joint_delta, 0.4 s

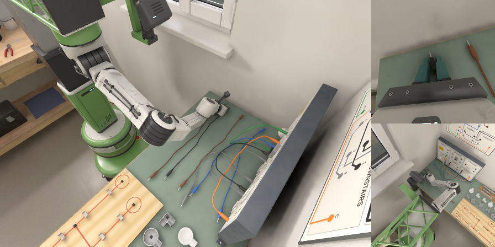R joints 9 81 -131 100 -4 -14 -94, 706 435 878, 8 76 -64, 99 -11 0, 21. Torso joints 466. Base. Camera 994 -226 1691, -39 43 -81, 76 65 -2

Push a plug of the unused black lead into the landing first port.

R500499500499500499500479 B500500500
